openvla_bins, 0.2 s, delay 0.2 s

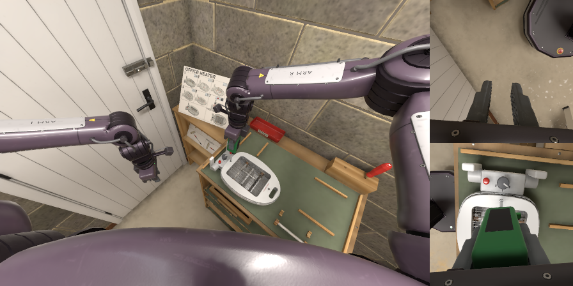R 81 -2 627, 1 59 81, 50 -70 50, 42. L -240 136 616, 0 59 81, 26 78 -57, 24. Base. Head 5 54. Camera 740, 0 -59 -81

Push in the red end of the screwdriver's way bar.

128 128 128 128 128 128 72 128 128 128 128 128 128 55 128 128 128 128 128
